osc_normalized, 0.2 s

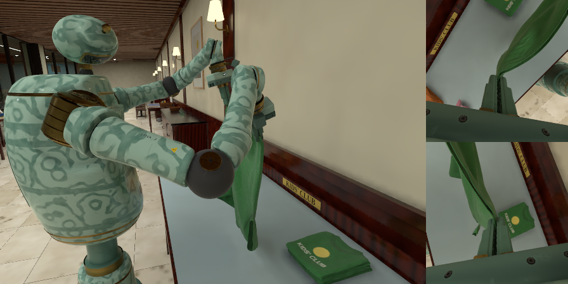R 516 -136 492, 38 44 -81, 92 -13 36, 3. L 513 142 583, 23 -8 -97, -90 -41 -18, 3. Base. Camera 167 -831 659, 27 93 -23, 96 -28 -3

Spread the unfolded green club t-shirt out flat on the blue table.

[-0.010, -0.029, 0.109, -0.156, 0.019, 0.000, 1.00, 0.003, 0.020, -0.022, 0.043, -0.048, -0.145, 0.89, 0.000, 0.000, 0.000]
